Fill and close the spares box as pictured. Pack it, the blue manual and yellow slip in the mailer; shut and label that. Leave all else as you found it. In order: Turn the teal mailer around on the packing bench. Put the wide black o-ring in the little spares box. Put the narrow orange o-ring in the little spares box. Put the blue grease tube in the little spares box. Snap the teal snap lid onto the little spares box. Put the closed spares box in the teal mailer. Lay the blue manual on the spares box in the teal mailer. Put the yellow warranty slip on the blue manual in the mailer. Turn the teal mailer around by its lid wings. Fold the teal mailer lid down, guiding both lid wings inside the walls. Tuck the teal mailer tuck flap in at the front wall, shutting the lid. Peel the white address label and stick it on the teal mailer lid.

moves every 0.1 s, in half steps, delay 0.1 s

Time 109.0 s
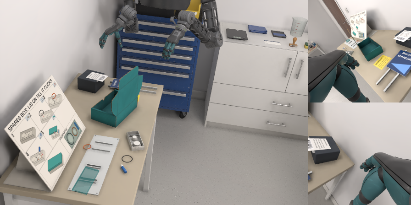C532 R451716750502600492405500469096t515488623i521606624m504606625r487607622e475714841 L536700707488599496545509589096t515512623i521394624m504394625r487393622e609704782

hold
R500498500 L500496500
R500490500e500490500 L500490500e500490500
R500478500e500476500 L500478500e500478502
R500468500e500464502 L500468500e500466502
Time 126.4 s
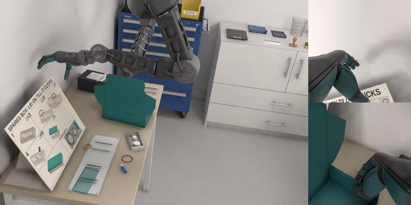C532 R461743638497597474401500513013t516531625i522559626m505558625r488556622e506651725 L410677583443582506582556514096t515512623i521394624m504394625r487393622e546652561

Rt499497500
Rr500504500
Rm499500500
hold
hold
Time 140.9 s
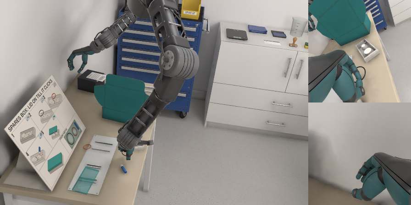C532 R417710652475593472404478515026t515527625i521567625m504567625r487568621e489645742 L493749539499600505522506403000t517462606i519449608m507456563r490458556e532621505

L510476557494524501500
L513478571494530501500
L514488575496532499500
L512500575496530499500
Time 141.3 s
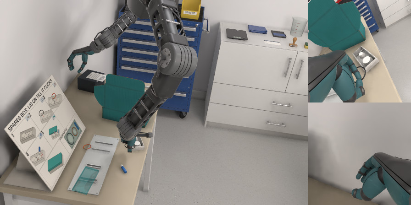C532 R417710652475593472404478515026t515527625i521567625m504567625r487568621e489645742 L496745549499600502507502400000t517462606i519449608m507455563r490457556e530618503

L510508567496528499500
L508506541498518498500
L503502514
hold
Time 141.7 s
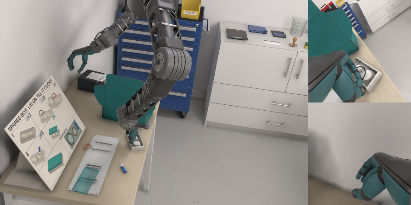C532 R417710652475593472404478515026t515527625i521567625m504567625r487568621e489645742 L498745562500600500488500401000t517462606i519449608m507455563r490457556e526623504

hold
L511520504
L521536504
L517534505502500500500
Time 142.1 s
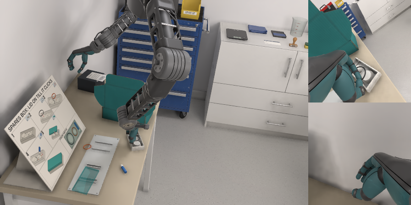C532 R416710652475593472404478515026t515527625i521567625m504567625r487568621e489645742 L499747562500600499488499401000t517462606i519449608m507455563r490457556e527624505

L506524501
L500512500
Lt501495498i501505497
L500502500t500498499i500502499
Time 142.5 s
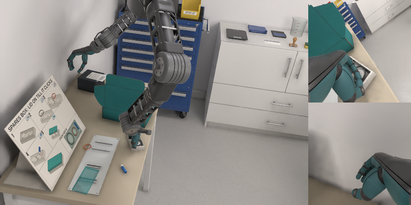C532 R417710652475593472404478515026t515527625i521567625m504567625r487568621e489645742 L501753562500600500488500401000t517462606i519449608m507455563r490457556e527628508

Lt500501500i500499500
Lt500503500i500497500
Lt500506501i499494500
Lt500509502i498488501m500501505r500502504
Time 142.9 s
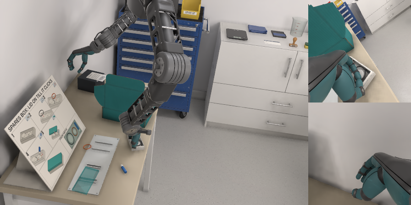C532 R417710652475593472404478515026t515527625i521567625m504567625r487568621e489645742 L501753562500600500488500401000t517463606i519448607m507455563r490457556e527628508

Lt500510502i498488500m500502507r500501505
Lt501509502i499490500m500501509r500500506
Lt501506501i500496500r500501506
Li500502501m500499504
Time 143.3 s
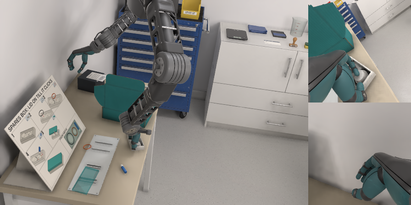C532 R417710652475593472404478515026t515527625i521567625m504567625r487568621e489645742 L501753563500600500488500401010t517472606i518435607m507457570r490458561e527628508

Lr500501503
Lt500498500i500503500r500500502
Lt500496500
L500500498t500496500i500501500
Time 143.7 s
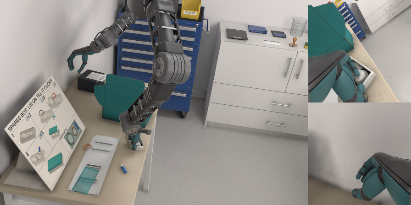C532 R417710652475593472404478515026t515527625i521567625m504567625r487568621e489645742 L501753563500600500488500401012t518473606i518437608m507456574r490460565e527628508

L494484499498502502500t500498500
L480470500499504504500i501503499r500500499
L448470493499510506500t500496499i501506498m500500497r500500497
L419480488500516510500t500498500i500500501m500500501r500501500
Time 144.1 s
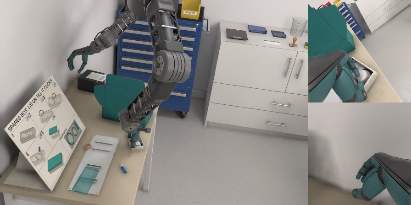C532 R417710652475593472404478515026t515527625i521567625m504567625r487568621e489645742 L499749562499600499486499401007t518470606i518438608m507456574r490459566e527625506

L402492487500518510500i499498501r500500501
L402498485501518506500r500500502
L402500485502520502500
L401498483504520497500
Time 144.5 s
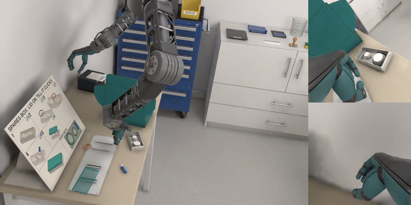C532 R417710652475593472404478515026t515527625i521567625m504567625r487568621e489645742 L480747560492600500474498403005t518467606i518439608m507456574r490460566e520628506

L400496486506518491500
L397496484508516488500
L397498484508516486500
L406500485508516486500
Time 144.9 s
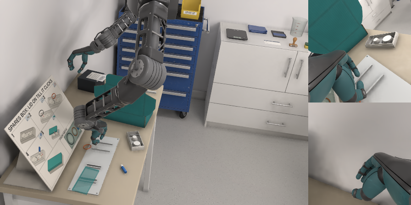C532 R417710652475593472404478515026t515527625i521567625m504567625r487568621e489645742 L458746557497600506461504408005t518468606i518438608m507456575r490460566e506637512

L440500493504510491500
hold
hold
hold
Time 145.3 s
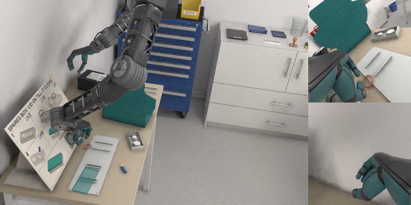C532 R416710652475593472404478515026t515527625i521567625m504567625r487568621e489645742 L445746555505599510454511412005t518468606i518438608m507456575r490460566e493641519

L500524500
L504546499
L504550501
L502540500500500500500
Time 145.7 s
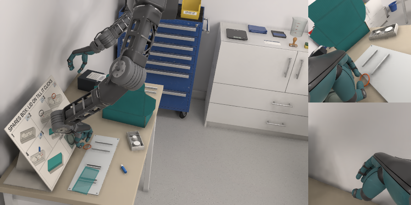C532 R417710652475593472404478515026t515527625i521567625m504567625r487568621e489645742 L446751555505599509454510412005t518468606i518438608m507456575r490460566e491644522

L502530500
L500522500
hold
L502510500t500496501i501504501
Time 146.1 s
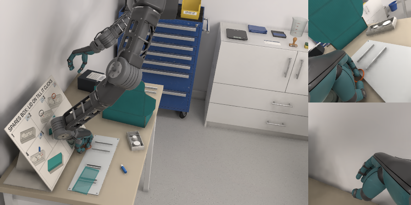C532 R416710652475593472404478515026t515527625i521567625m504567625r487568621e489645742 L446757555505599510454511412004t518467605i518438607m507456575r490460566e488646527

Li500504501
hold
Lt499503500i500505500
hold
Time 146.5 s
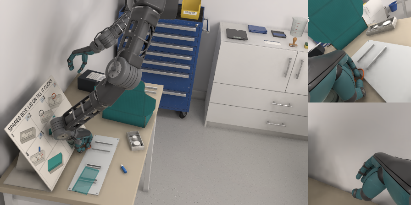C532 R416710652475593472404478515026t515527625i521567625m504567625r487568621e489645742 L446757555505599510454512412001t518464606i518439608m507456575r490460566e487647527

Li501505500
Lt500502501i500505500
Li501505500
hold
Lt500499500i500502499
Lt501496499i501504498m500500498r500500498
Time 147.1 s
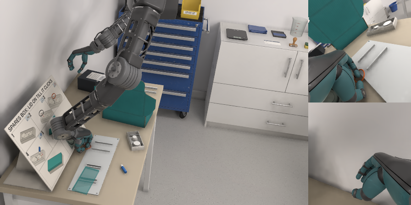C532 R417710652475593472404478515026t515527625i521567625m504567625r487568621e489645742 L446757555505599511454512412003t517466606i518441608m507456574r490460566e487647527

Lt501494498i501507497m500500497r500500497
Lt501496499i501506498m500500497r500500497
L503504495t500498499i500505498m500500497r500500497
L503496495t500498499m500500497r500500497
L504486497t500498499m500500497
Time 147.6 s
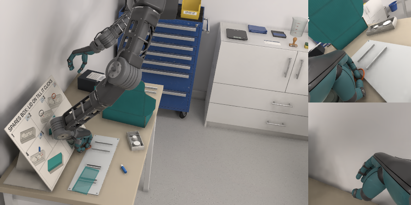C532 R416710652475593472404478515026t515527625i521567625m504567625r487568621e489645742 L446757555505599510454511412000t518464605i519445606m507456570r490460562e488647527

L500476500t500498500i500502500m500500497r500499498
L498464500t500497500i500503500m500500497r500499498
L500458500t500497502i500502502m499500506r500501506
L500472498i500502502
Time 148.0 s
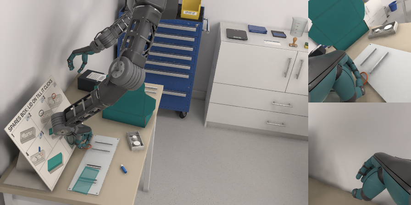C532 R417710652475593472404478515026t515527625i521567625m504567625r487568621e489645742 L446751555505599509454510412000t518461605i519448606m507456567r490459560e491644522

Lt500497501
L500500502t500499499i500501499m500500502
Lt500497498i500503498m500500499r500499499
Lm500500497r500500497
L500500500r500500497
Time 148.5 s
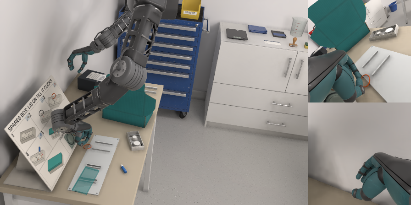C532 R417710652475593472404478515026t515527625i521567625m504567625r487568621e489645742 L446748555505599509454510412000t518460606i519448608m506457573r490460566e492642520

Lm500500497r500500497
hold
L500500498m500500498r500499498
hold
hold
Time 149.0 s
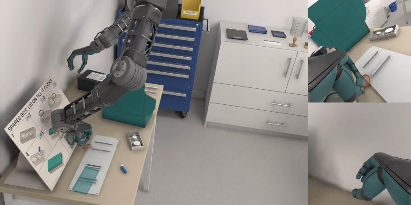C532 R417710652475593472404478515026t515527625i521567625m504567625r487568621e489645742 L446748555505599509454511412000t517460606i519448608m506456569r490460562e492642520

hold
L504492501499494504500t500499499i500501499
L509484504498486509500t500501500i500498500m500500501r500500501
L515488505496478513500t500506501i499492500m500500502r500501504
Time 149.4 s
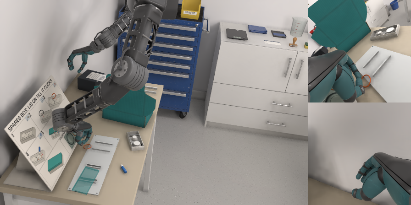C532 R416710652475593472404478515026t515527625i521567625m504567625r487568621e489645742 L447747555502600509457509410000t517460606i519448607m506456569r490459561e493642519

L514498508497472515500t500508500i499490500m500500502r500501505
L514502508497468515500t500507500m500500502
L512502508497466515500m500500502
L509502506499464514500t500501500m500500502
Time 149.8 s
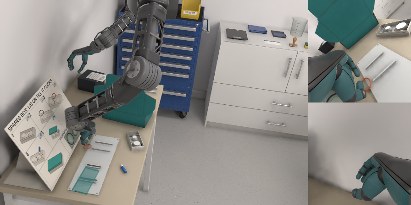C532 R417710652475593472403478515026t515527625i521567625m504567625r487568621e489645742 L449746556491599505477503403005t517468606i518438608m506456571r490460566e504638513

L509502504498464513500m500500502
L507502503498466513500m500500502
L505502503500466512500
L505502503500464510500
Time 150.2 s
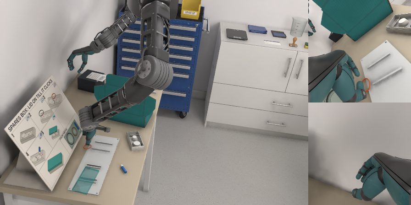C532 R417710652475593472404478515026t515527625i521567625m504567625r487568621e489645742 L450747557481598500503500400006t517468606i518438608m506457574r490460566e514635511

L505502503500464510500
L503500504502464510500
L505500503502464510500
L502500502501464508500
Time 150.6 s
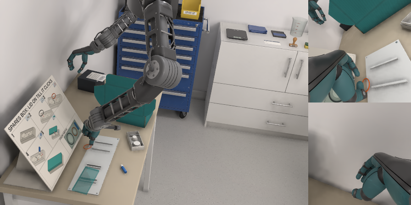C532 R417710652475593472404478515026t515527625i521567625m504567625r487568621e489645742 L451747557475597495530502405006t517468606i518438608m506457574r490460566e521634511

L502502502503464508500
L501500504505466507500
L503502504505464505500
L500502500503464506500
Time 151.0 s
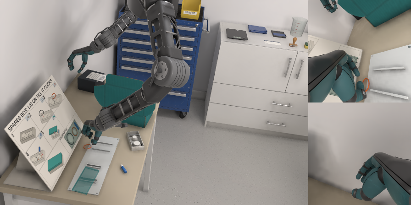C532 R417710652475593472403478515026t515527625i521567625m504567625r487568621e489645742 L451747558472596491554507416006t517468606i518438608m506457574r490460566e527635513

L500500502505464505500
L503500504507464505500
L500500502507464503500
L500502502507464503500
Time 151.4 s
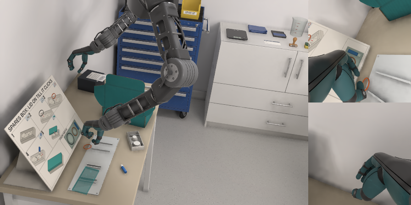C532 R417710652475593472403478515026t515527625i521567625m504567625r487568621e489645742 L451747558473595487574513434006t517468606i518438608m506457574r490460566e535637520

L498500500509464502500
L504502501510464500500
L500500500510464500500
L500502500510466498500
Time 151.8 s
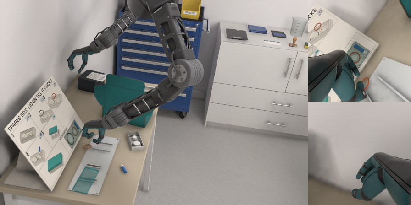C532 R417710652475593472404478515026t515527625i521567625m504567625r487568621e489645742 L451747557476596487589517458006t517468606i518438608m506457574r490460566e542640527

L502504502509466496500
L500502500511466496500
L500502502513466496500e504506511
L500502500513466496500
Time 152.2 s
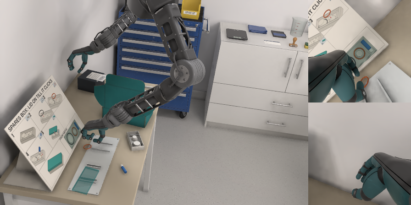C532 R417710652475593472404478515026t515527625i521567625m504567625r487568621e489645742 L452748558481598490597517483006t517468606i518438608m506457574r490460566e544642531

L500502500513466494500
L502502500513466492500
L502502500513470492500
L500502500508482497500
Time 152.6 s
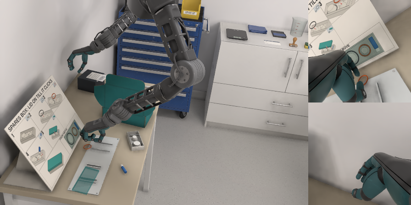C532 R417710652475593472404478515026t515527625i521567625m504567625r487568621e489645742 L452749558488599497599512510006t517468606i518438608m506457574r490460566e544643534

hold
hold
hold
L497522494
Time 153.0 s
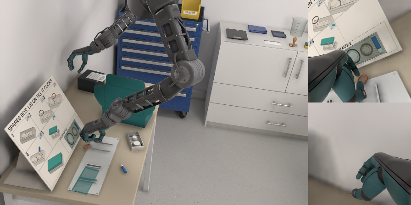C532 R417710652475593472404478515026t515527625i521567625m504567625r487568621e489645742 L452749558489599498598511515006t517468606i518438608m506457574r490460566e544644535

L494544489
L495542493e481518518
L500526498e488512510
L502512500e495506507
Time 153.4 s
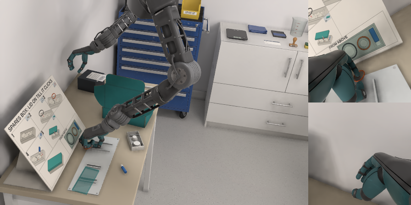C532 R417710652475593472404478515026t515527625i521567625m504567625r487568621e489645742 L451756557489599498598511515005t517468605i518438608m506457574r490460566e542647538

Le499504506
hold
Lt501502503
hold
L500508500500500500500t501503504
Lt501503505
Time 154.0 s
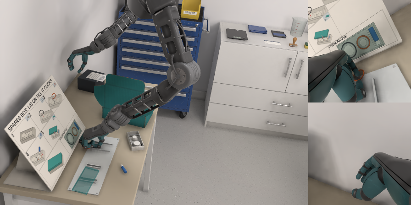C532 R417710652475593472404478515026t515527625i521567625m504567625r487568621e489645742 L452756556489599498598511515004t517466604i518438607m506457574r490460566e541647539

Lt500498504i500504501
L500508500500500500500t500497503
L500508500t500497502i500505500
Li501505500
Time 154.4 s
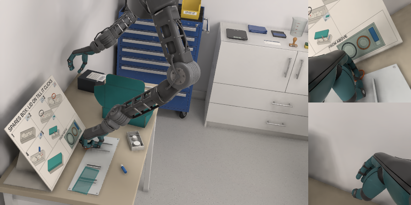C532 R417710652475593472404478515026t515527625i521567625m504567625r487568621e489645742 L451756556490599498598511515001t517464605i518440608m506457574r490460566e541647538

Li501505500
Lt500500501
Lt500505501i500505500
Li500505500
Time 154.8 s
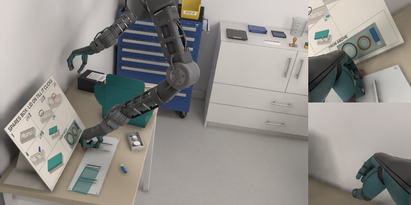C532 R416710652475593472404478515026t515527625i521567625m504567625r487568621e489645742 L451756556489599498598511515000t517462605i519443608m506457574r490460566e541647538

hold
Lt500502501i500501500
Lt501499500i501502499m500500499r500500499
Lt501496499i501505497m500500497r500500497
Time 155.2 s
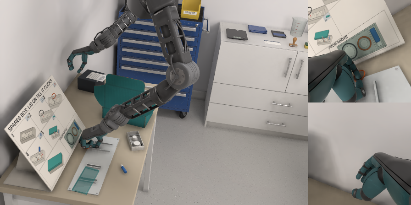C532 R416710652475593472404478515026t515527625i521567625m504567625r487568621e489645742 L450756556489599498598511515000t517465605i519445608m506457574r490460566e541648538

Lt501496499i501505498
L505498503i500504499m500500497r500500497
L505490503m500500497r500500497
L502482500m500500497r500500497
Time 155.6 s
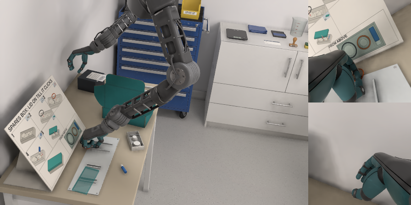C532 R416710652475593472404478515026t515527625i521567625m504567625r487568621e489645742 L451756556490599498598511515000t518462604i519447606m506457571r490460563e541647538

L500474498t500498500i500502499m500500497r500500497
L500464498t500499500i500501500m500500497r500499498
L500458500m500499498
L500472500t500498500i500502499r500499500
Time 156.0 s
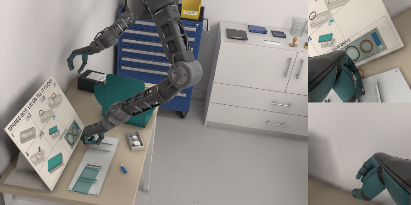C532 R417710652475593472404478515026t515527625i521567625m504567625r487568621e489645742 L452751557490599498598510515000t518462605i519448607m507456567r490460559e543644534

L500490500
Lm500500501
hold
L507500503500502500500
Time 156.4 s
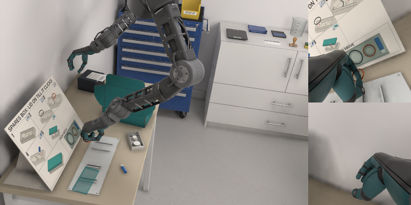C532 R417710652475593472404478515026t515527625i521567625m504567625r487568621e489645742 L452747557490599498598510515000t517462605i519448607m507456566r490459559e543642532

L539500515498510502500
L576498529495518505500
L598498537494522503500i500503499e565468525
L596498537498524500500
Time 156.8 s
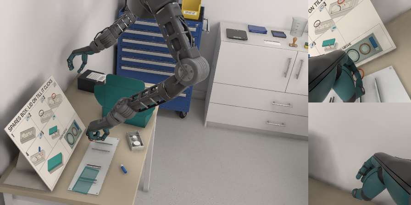C532 R417710652475593472404478515026t515527625i521567625m504567625r487568621e489645742 L460747559488599497599512508000t517462605i519448607m507456567r490459559e550640534

L592496534499526496500
L594492536499526494500t500497499
L592490536501524492500
L592492534502524487500e518462478
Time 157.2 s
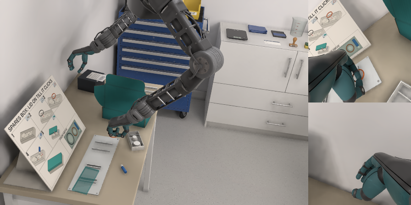C532 R417710652475593472403478515026t515527625i521567625m504567625r487568621e489645742 L480746567489599498599510489000t517462606i519448608m507456567r490459559e561632536

L590498536501524486500e510468476
L583506534502522487500e507478484
L553506525502514491500
hold
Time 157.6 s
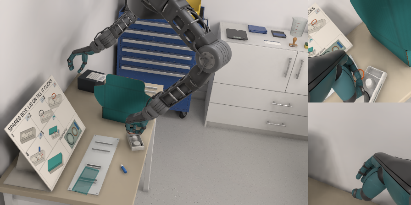C532 R417710652475593472404478515026t515527625i521567625m504567625r487568621e489645742 L500745575498600500596502472000t517462606i519448608m507456567r490459559e564625533

L500500500
hold
L502504500
L500518498
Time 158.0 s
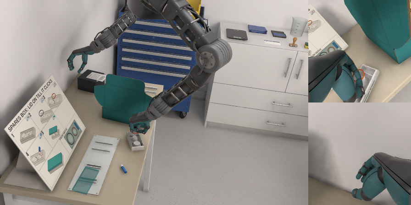C532 R417710652475593472404478515026t515527625i521567625m504567625r487568621e489645742 L502746576500600500595500470000t517462606i519448608m507456567r490459559e564624532

L499532496e490522510
L497530496e484520499
L498520498e485514495
Le491506498
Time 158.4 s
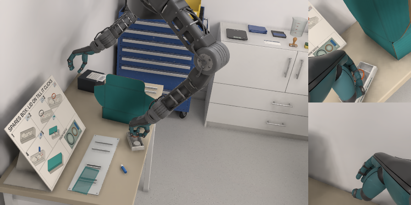C532 R417710652475593472404478515026t515527625i521567625m504567625r487568621e489645742 L502751576500600500595500470000t517462606i519448608m507456567r490459559e562628534

Lt500498499
L500500498t500499500i500501500
Lt500501500i500499500
Lt500504500i500497500
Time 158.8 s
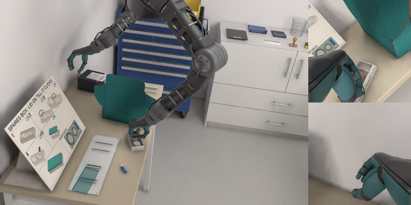C532 R417710652475593472404478515026t515527625i521567625m504567625r487568621e489645742 L502752576500600500595500470000t517462606i519448608m507456567r490459559e561628533

Lt500506501i499493500
Lt500504500i499492500m500500502r500501503
Lt500502500r500501505
Lm500500502r500501505
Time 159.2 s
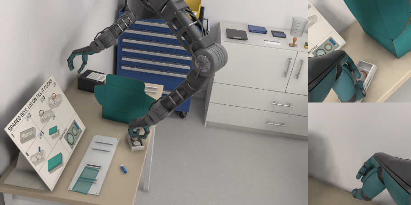C532 R417710652475593472404478515026t515527625i521567625m504567625r487568621e489645742 L502752575500600500595500470003t517466606i518442608m507456567r490459560e561628533

Lm500501505
Lr500500502
hold
Lm500500502
